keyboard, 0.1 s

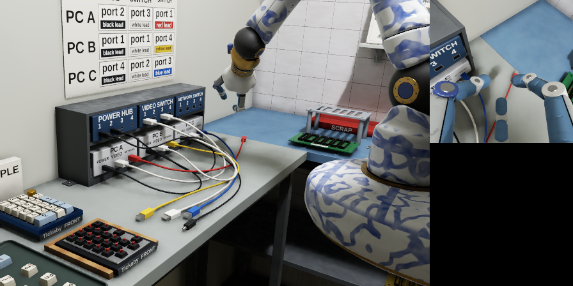R 67 234 1208, -7 67 74, 97 22 -10, 36, tips 0 -26 146, 22 13 147, -23 13 147. Base. Camera 383, 2 29 96, 100 -6 0

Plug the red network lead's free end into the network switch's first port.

> d6 f3 w8 k3 e7 j3
